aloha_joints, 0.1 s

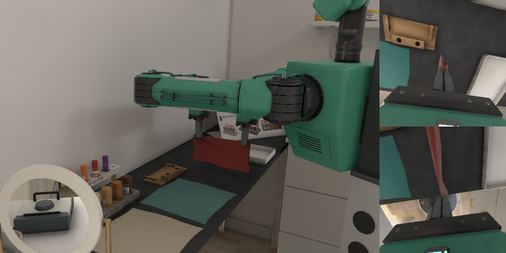R joints 91 10 -96 114 -92 84 -105, 404 64 149, 1 1 -100, 49 -87 0, 3. L joints 90 38 -94 102 89 -85 93, 580 158 148, 0 -1 -100, 48 -88 1, 3. Torso joints 609. Base. Camera -581 1009 567, 79 -55 -26, -56 -83 3
[1.567, 0.668, -1.642, 1.785, 1.555, -1.491, 1.620, 0.03, 1.590, 0.176, -1.670, 1.992, -1.607, 1.472, -1.832, 0.02, 0.609, 0.000, 0.000, 0.000]

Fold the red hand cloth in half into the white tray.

[1.577, 0.669, -1.635, 1.785, 1.563, -1.504, 1.619, 0.05, 1.601, 0.179, -1.657, 1.993, -1.589, 1.483, -1.835, 0.05, 0.609, 0.000, 0.000, 0.000]
